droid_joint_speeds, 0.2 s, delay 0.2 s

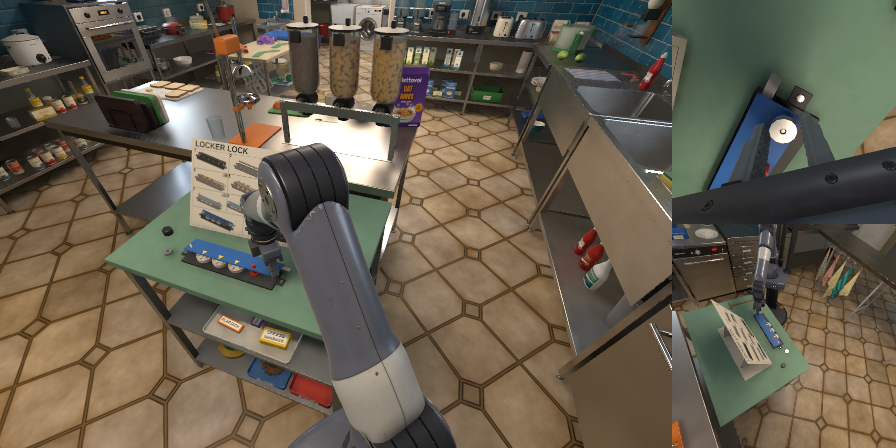R joints -6 48 75 0 57 -84, 573 58 52, 0 0 -100, -100 -1 0, 33. Torso joints 521. Base. Camera 17 118 693, 67 -31 -67, -42 -91 0

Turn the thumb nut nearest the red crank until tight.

[0.01, 0.01, 0.00, 0.00, 0.00, -1.98, 0.70, 0.000, 0.000, 0.000, 0.00]
